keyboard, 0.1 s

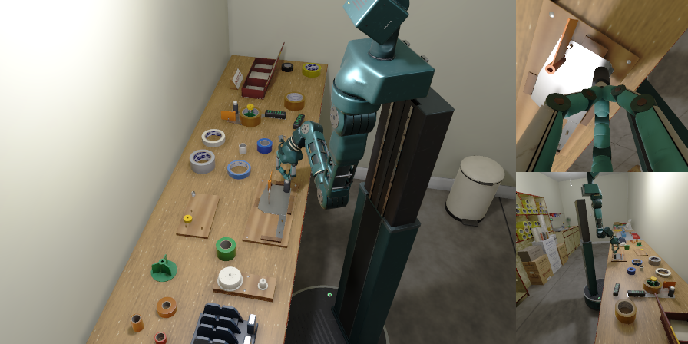R 130 1195 1347, -1 100 1, 98 1 -18, 0, tips 0 -8 153, 7 4 154, -7 4 153. Base. Camera 1290, 1 66 75, 100 -1 0

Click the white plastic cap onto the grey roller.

> f1
